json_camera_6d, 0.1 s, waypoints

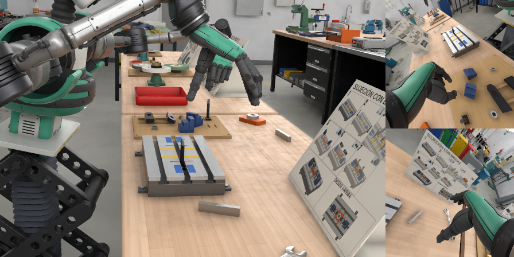R 55 -61 877, -4 96 28, 100 4 2, 96, tips 15 -12 123, 21 106 124, 4 106 125, -13 107 122, -28 104 102. L 56 -146 1605, -28 93 22, -15 -27 95, 13, tips 15 -27 124, 15 -66 125, 6 -43 74, -10 -40 66, -21 -39 60. Base. Camera 437, 4 -96 -27
{"right": {"position": [0.055, -0.061, 0.877], "rotation": [-0.006, -0.280, 0.960, 0.999, 0.036, 0.017], "gripper": 0.096, "thumb": [0.015, -0.012, 0.123], "index": [0.021, 0.106, 0.124], "middle": [0.004, 0.106, 0.125], "ring": [-0.013, 0.107, 0.122], "little": [-0.028, 0.104, 0.102]}, "left": {"position": [0.056, -0.146, 1.605], "rotation": [-0.947, -0.233, -0.220, -0.153, -0.274, 0.950], "gripper": 0.013, "thumb": [0.015, -0.027, 0.124], "index": [0.015, -0.066, 0.125], "middle": [0.006, -0.043, 0.074], "ring": [-0.010, -0.040, 0.066], "little": [-0.021, -0.039, 0.060]}, "base": [0.000, 0.000, 0.000]}

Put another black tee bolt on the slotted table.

{"right": {"position": [0.055, -0.061, 0.878], "rotation": [-0.002, -0.272, 0.962, 0.999, 0.035, 0.012], "gripper": 0.096, "thumb": [0.015, -0.012, 0.123], "index": [0.021, 0.106, 0.124], "middle": [0.004, 0.106, 0.125], "ring": [-0.013, 0.107, 0.122], "little": [-0.028, 0.104, 0.102]}, "left": {"position": [0.066, -0.157, 1.671], "rotation": [-0.946, -0.241, -0.216, -0.146, -0.279, 0.949], "gripper": 0.014, "thumb": [0.014, -0.027, 0.124], "index": [0.015, -0.067, 0.126], "middle": [0.006, -0.043, 0.074], "ring": [-0.010, -0.040, 0.066], "little": [-0.021, -0.039, 0.060]}, "base": [0.000, 0.000, 0.000]}
